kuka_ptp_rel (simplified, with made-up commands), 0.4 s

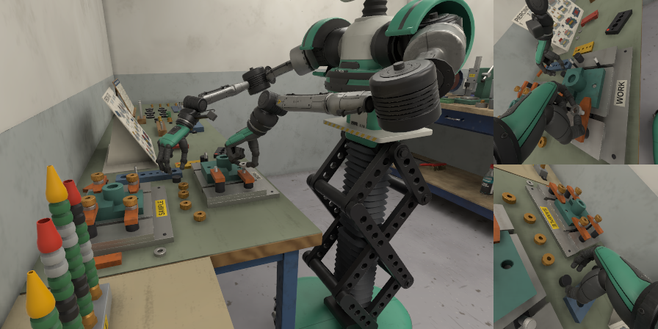R joints 59 45 -71 83 63 -43 7, 584 -167 49, 4 3 -100, 85 52 5, 38, tips 15 20 124, 24 73 125, 6 74 125, -10 40 66, -22 39 60. L joints 71 39 -92 116 47 -53 38, 402 -18 77, 0 0 -100, -66 75 0, 10, tips 18 -29 106, 18 -64 108, 6 -45 63, -10 -42 56, -22 -42 51. Torso joints 344. Base. Camera 650 775 381, -29 -90 -33, -95 32 -1

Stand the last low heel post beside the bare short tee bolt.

R: PTP_REL {A1 -1.85, A2 -1.41, A3 -0.56, A4 -2.56, A5 -1.40, A6 2.59, A7 -0.69}
R: GRIP(32.8)
R: SET_thumb({thumb_x -0.1, thumb_y 3.2, thumb_z 0.0})
R: SET_index({index_x 0.0, index_y -3.6, index_z 0.0})
R: SET_middle({middle_x 0.0, middle_y -3.6, middle_z 0.0})
L: PTP_REL {A1 -1.19, A2 -0.30, A3 -0.51, A4 -1.02, A5 -1.39, A6 1.01, A7 0.04}
L: GRIP(0.0)
